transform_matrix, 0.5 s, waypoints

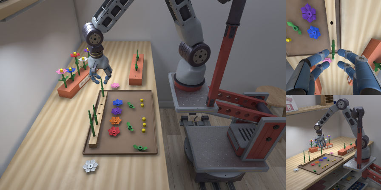R 771 92 124, -1 -18 -98, 100 -5 -1, 20, tips 18 -17 147, 18 19 147, -18 19 146, -18 -19 146. Base. Camera 576 927 658, -1 -80 -60, -100 1 1
matrix: 0.048 0.999 -0.014 0.771 0.983 -0.050 -0.177 0.092 -0.178 -0.005 -0.984 0.124; gripper: 0.020; thumb: 0.018 -0.017 0.147; index: 0.018 0.019 0.147; middle: -0.018 0.019 0.146; ring: -0.018 -0.019 0.146
base: 0.000 0.000 0.000

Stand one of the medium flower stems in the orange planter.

matrix: 0.050 0.999 -0.012 0.771 0.983 -0.051 -0.177 0.092 -0.177 -0.003 -0.984 0.123; gripper: 0.002; thumb: 0.018 -0.008 0.147; index: 0.018 0.009 0.147; middle: -0.018 0.009 0.147; ring: -0.018 -0.010 0.147
